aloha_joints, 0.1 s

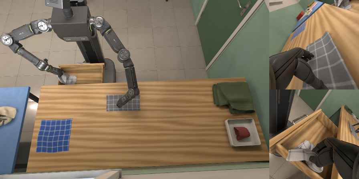R joints 46 78 -90 127 76 -42 -45, 280 -237 784, 0 -17 -99, 1 99 -17, 0, tips 14 37 103, 18 48 105, 3 46 104, -11 43 102, -24 45 92. L joints 64 39 -77 32 121 -68 -92, 596 353 803, 0 0 -100, -34 94 0, 81, tips 12 10 103, 18 -89 104, 3 -90 105, -11 -90 102, -23 -85 87. Torso joints 724. Base. Camera 1063 432 2217, -38 2 -92, 5 100 0
[1.119, 0.680, -1.335, 0.557, 2.120, -1.186, -1.614, 1.00, 0.012, 0.010, 0.103, 0.018, -0.089, 0.104, 0.003, -0.090, 0.105, -0.011, -0.090, 0.102, -0.023, -0.085, 0.087, 0.811, 1.362, -1.569, 2.222, 1.319, -0.729, -0.784, 0.00, 0.014, 0.037, 0.103, 0.018, 0.048, 0.105, 0.003, 0.046, 0.104, -0.011, 0.043, 0.102, -0.024, 0.045, 0.092, 0.724, 0.000, 0.000, 0.000]

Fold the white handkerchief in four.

[1.118, 0.729, -1.323, 0.634, 2.129, -1.174, -1.564, 1.00, 0.012, 0.009, 0.103, 0.018, -0.088, 0.104, 0.003, -0.089, 0.105, -0.011, -0.088, 0.102, -0.024, -0.086, 0.086, 0.829, 1.333, -1.545, 2.274, 1.291, -0.756, -0.698, 0.00, 0.014, 0.048, 0.097, 0.017, 0.039, 0.101, 0.004, 0.045, 0.103, -0.011, 0.043, 0.102, -0.024, 0.045, 0.092, 0.724, 0.000, 0.000, 0.000]
